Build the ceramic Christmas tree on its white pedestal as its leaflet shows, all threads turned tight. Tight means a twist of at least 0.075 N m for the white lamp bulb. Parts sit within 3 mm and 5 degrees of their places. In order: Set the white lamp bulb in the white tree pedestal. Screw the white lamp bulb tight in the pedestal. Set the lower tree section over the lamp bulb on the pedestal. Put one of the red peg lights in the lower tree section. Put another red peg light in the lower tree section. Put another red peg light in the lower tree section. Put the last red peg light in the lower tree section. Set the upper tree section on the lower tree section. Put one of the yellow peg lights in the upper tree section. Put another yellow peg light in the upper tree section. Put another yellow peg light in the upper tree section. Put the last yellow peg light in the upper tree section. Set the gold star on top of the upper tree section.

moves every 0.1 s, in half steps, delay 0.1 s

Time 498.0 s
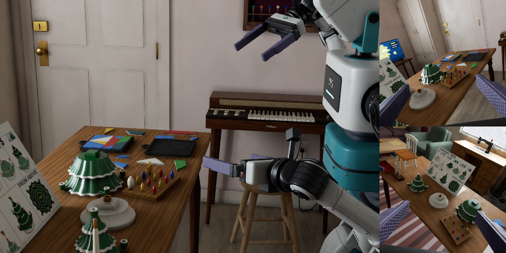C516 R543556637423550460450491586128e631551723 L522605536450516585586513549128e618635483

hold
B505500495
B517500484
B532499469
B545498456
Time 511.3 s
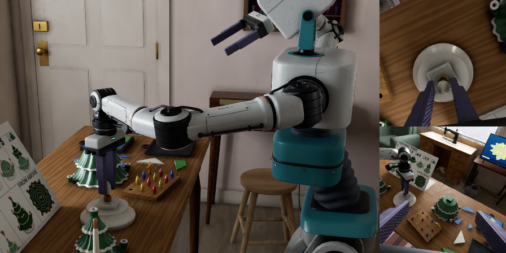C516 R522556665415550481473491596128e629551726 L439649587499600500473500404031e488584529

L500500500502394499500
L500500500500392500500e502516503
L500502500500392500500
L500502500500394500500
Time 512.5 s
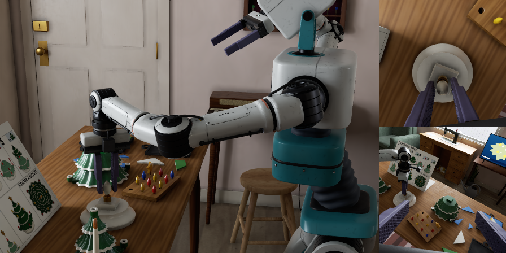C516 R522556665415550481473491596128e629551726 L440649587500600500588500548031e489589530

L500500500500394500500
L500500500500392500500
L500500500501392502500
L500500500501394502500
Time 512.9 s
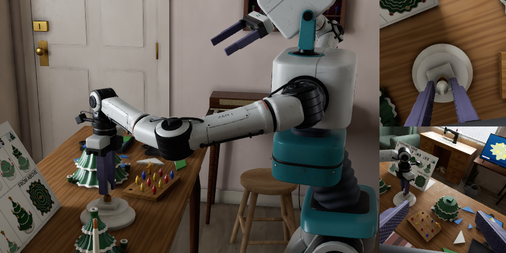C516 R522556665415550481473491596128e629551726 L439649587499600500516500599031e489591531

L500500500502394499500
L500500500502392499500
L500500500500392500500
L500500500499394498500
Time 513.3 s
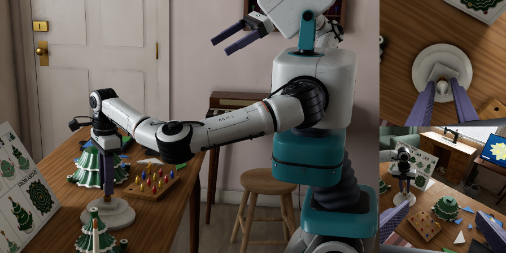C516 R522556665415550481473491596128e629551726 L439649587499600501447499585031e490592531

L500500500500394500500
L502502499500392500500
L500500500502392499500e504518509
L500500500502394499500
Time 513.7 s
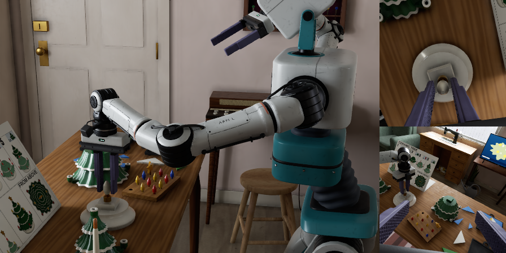C516 R522556665415550481473491596128e629551726 L439649587499600501401499510031e491596533

L500502500499402498500
L500500500500438500500
L500500500500478500500
hold
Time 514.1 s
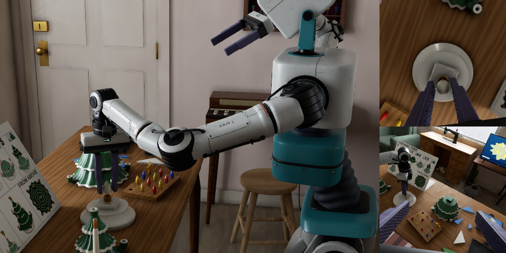C516 R522556665415550481473491596128e629551726 L439649587499600501407500463031e491598534

L500500500500500500485
hold
hold
hold
hold
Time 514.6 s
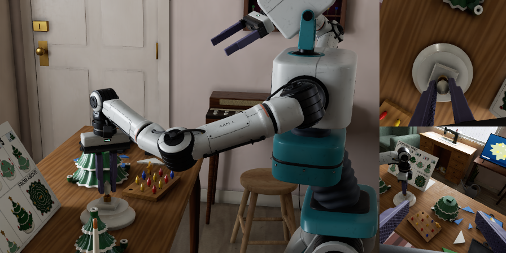C516 R522556665415550481473491596128e629551726 L439649587499600501407500463021e491598534

hold
L501500502500508500495
L501500502500546500500
L500500500500586500500
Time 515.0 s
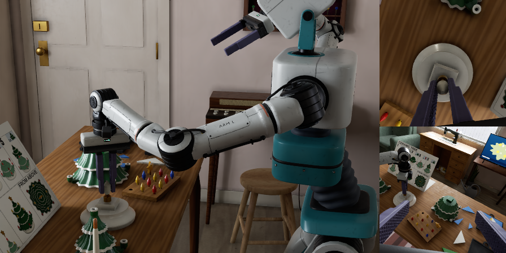C516 R522556665415550481473491596128e629551726 L439649587499600501403500477021e491597533

L500500500498604501500
L500500500498606501500
L500500500500606500500
L500500500500608500500
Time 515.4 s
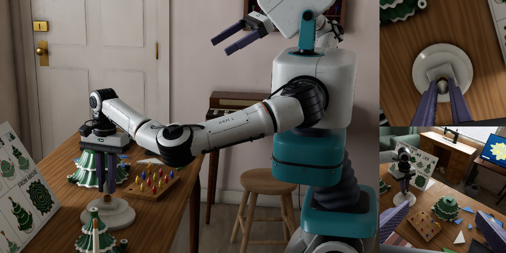C516 R522556665415550481473491596128e629551726 L439649587500600500415500553021e490594532

L500500500500608500500
L500500500501606502500
L500500500501606502500
L500500500498608501500
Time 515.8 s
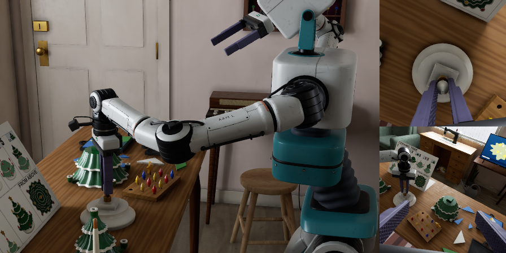C516 R522556665415550481473491596128e629551726 L440649586500600501481499598021e490592531

L498500501500608500500
L498500501500608500500
L498500501500606500500
L500500500501606502500
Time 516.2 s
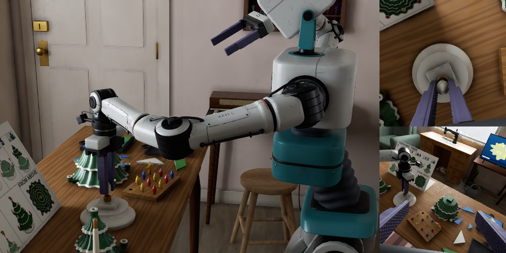C516 R522556665415550481473491596128e629551726 L440649586500600500550500587021e489590531

L501500502501608502500
L499500503498608501500
L499500503498606501500
L499500503500608500500
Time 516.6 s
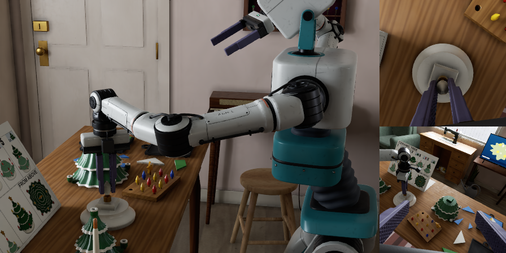C516 R522556665415550481473491596128e629551726 L439649586500600500597500523021e489588530

L499500503500608500500
L501500502501608502500
L501500502501608502500
L501500502500606500500
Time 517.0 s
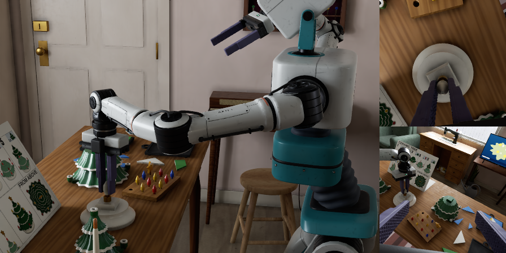C516 R522556665415550481473491596128e629551726 L439649586499600501584501445021e489586529

L501500502500606500500
L501500502500608500500
L501500502500608500500
L501500502498608501500
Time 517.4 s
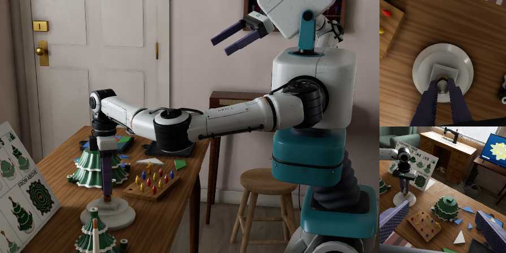C516 R522556665415550481473491596128e629551726 L439649586500600501518501402021e488585529

L501500502498608501500
L501500502500600500500
L501500502500562500500
hold
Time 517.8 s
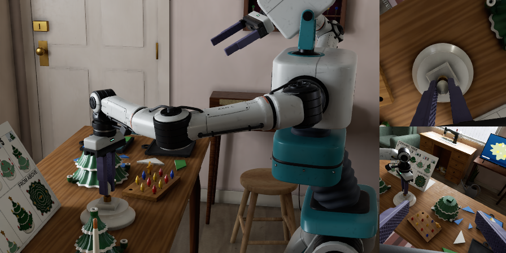C516 R522556665415550481473491596128e629551726 L439649587500600501446500416021e488583529

hold
hold
L500500500500500500510
hold
hold
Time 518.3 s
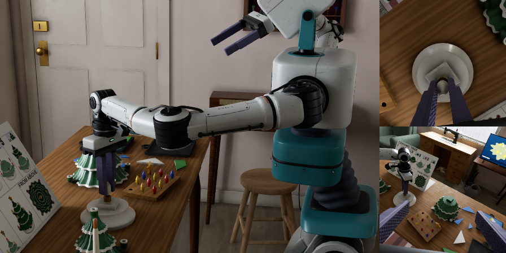C516 R522556665415550481473491596128e629551726 L439649587500600501442500418021e488583529

hold
L500500500
hold
L500500500500474500500
L500500500500432500500
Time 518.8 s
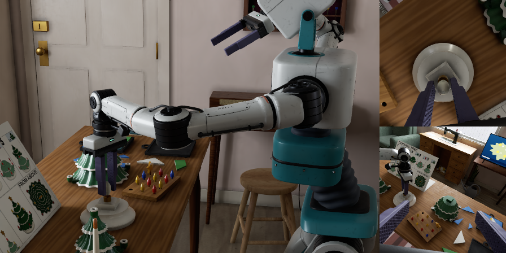C516 R522556665415550481473491596128e629551726 L439649587499600501445500417031e488583529

L500500500500404500500e503514501
L500500500502394499500
L500500500502392499500
L500500500500392500500
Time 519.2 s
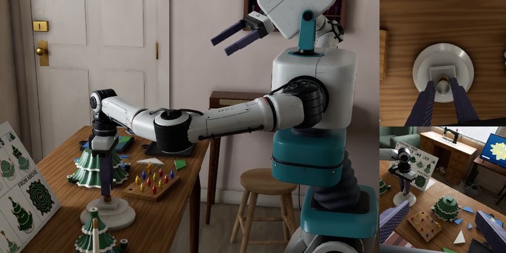C516 R522556665415550481473491596128e629551726 L439649587499600501503501400031e489585529

L502502499500394500500
L500500500502394499500
L499500498502392499500
L500500500500392500500
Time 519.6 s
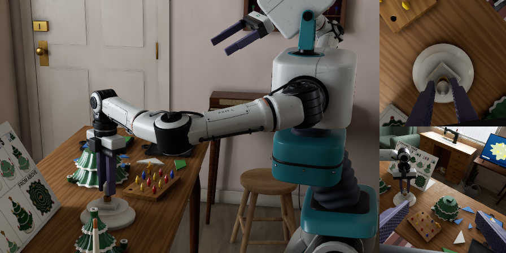C516 R522556665415550481473491596128e629551726 L439649587499600501581501441031e489587529

L501500502500394500500
L501500502502394499500
L500500500502392499500
L500500500500392500500
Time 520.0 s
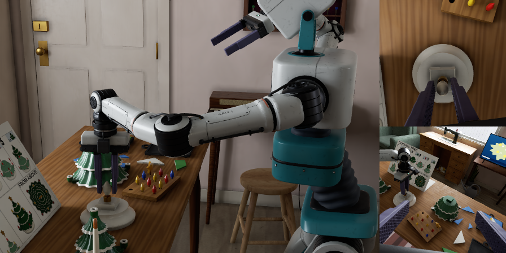C516 R522556665415550481473491596128e629551726 L440649587499600500600501508031e489588530

L500500500500394500500
L500500500500394500500
L500500500500392500500
L500500500500392500500
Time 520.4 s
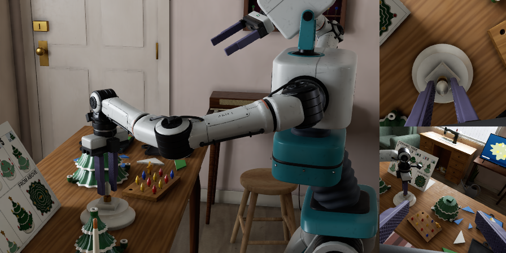C516 R522556665415550481473491596128e629551726 L439649587499600500562500578031e489590530

L499500498500394500500
L499500498500394500500
L500500500502392499500
L501500502502392499500
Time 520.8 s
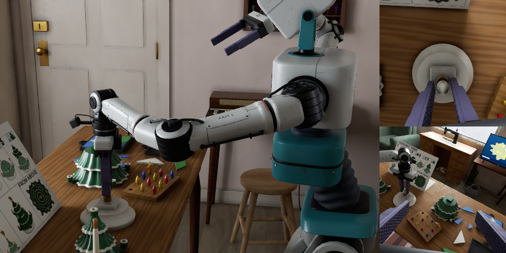C516 R522556665415550481473491596128e629551726 L439649587500600500486500599031e489591531

L500502500500394500500e504518507
L500500500500394500500
L500500500500392500500
L500500500500392500500
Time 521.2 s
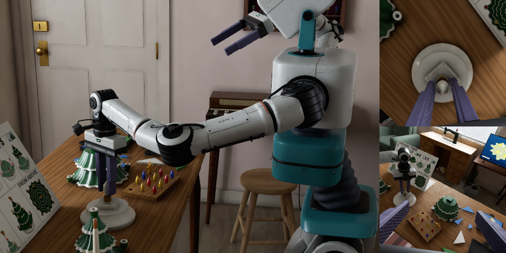C516 R522556665415550481473491596128e629551726 L439649587499600501413499549031e490595532

L500500500500394500500
L500500500499394498500
L500500500501418497500
L500500500500460500500
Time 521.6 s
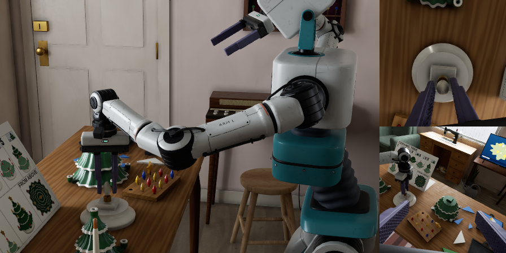C516 R522556665415550481473491596128e629551726 L439649587500600500404500472031e491597534

L500500500
L500500500500500500500
L500502500500500500486
hold
hold
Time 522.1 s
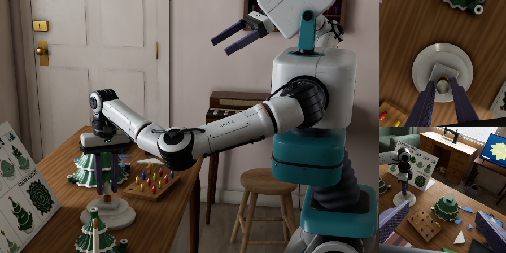C516 R522556665415550481473491596128e629551726 L439649587499600500407499463031e491597534

hold
hold
hold
L500500500500526500500
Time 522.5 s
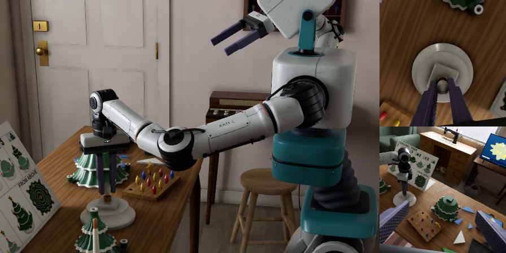C516 R522556665415550481473491596128e629551726 L439649587499600500407499463021e491597534

L500500500500568500494
L500500500500596500500
L500500500500606500500
L500500500500608500500
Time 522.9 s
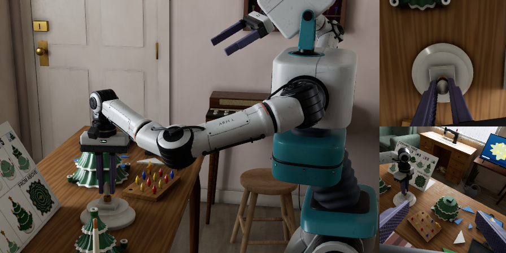C516 R522556665415550481473491596128e629551726 L439650587500600501403500526021e490595532

L500500500498608501500
L500500500499606503500
L500500500501606502500
L498500501500608500500
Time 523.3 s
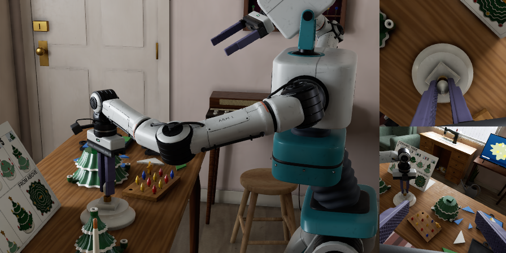C516 R522556665415550481473491596128e629551726 L440650587499600500444499583021e490593531

L498500501500608500500
L498500501500606500500
L498500501501606502500
L498500501501608502500
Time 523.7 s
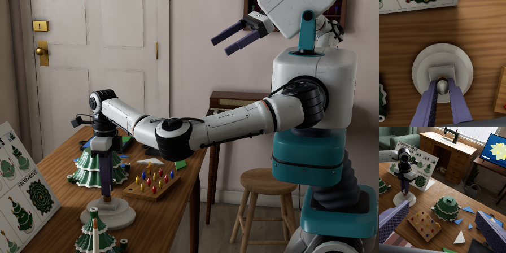C516 R522556665415550481473491596128e629551726 L440650586500600500531500595021e489590530

L498500501498608501500
L498500501500608500500
L499500503501608502500
L499500503501606502500
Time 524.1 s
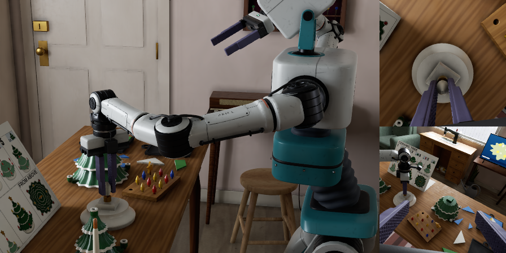C516 R522556665415550481473491596128e629551726 L440650586500600500591500542021e489588530

L499500503500606500500
L499500503498608501500
L499500503499608503500
L499500503501608502500
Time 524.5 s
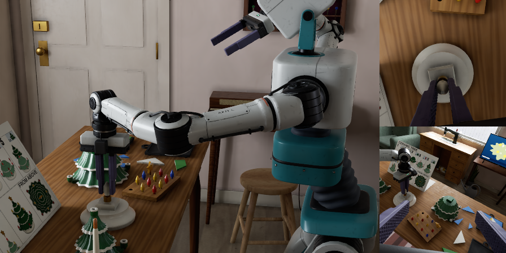C516 R522556665415550481473491596128e629551726 L439650586500600500596500473021e489587530

L499500503500608500500
L501500502500608500500
L501500502500606500500
L501500502500606500500
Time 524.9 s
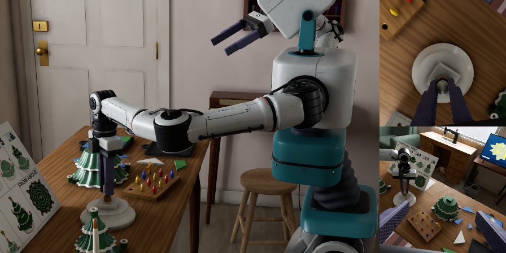C516 R522556665415550481473491596128e629551726 L439650586500600500537500407021e488585529

L501500502500608500500
L501500502500608500500
L501500502500608500500
L501500502500582500500
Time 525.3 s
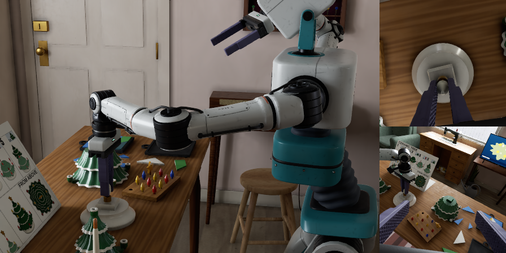C516 R522556665415550481473491596128e629551726 L439650587500600500467500405021e488584529

L501500502500540500500
hold
hold
L500500500500500500511
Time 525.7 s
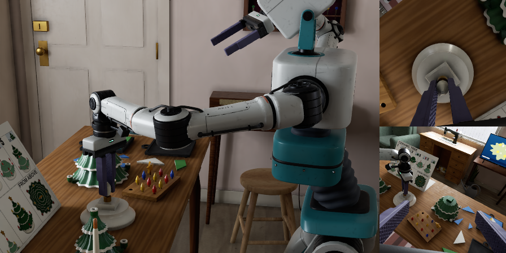C516 R522556665415550481473491596128e629551726 L439650587500600500442500418021e488583529

hold
hold
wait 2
L500500500
L500500500500492500500
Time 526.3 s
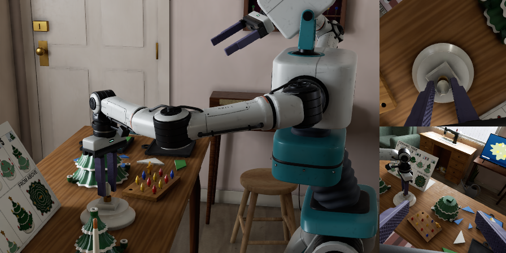C516 R522556665415550481473491596128e629551726 L439650587500600500442500418032e488583529

L500500500500454500500
L500500500500414500500e503510498
L500500500500396500500
L502500499500392500500
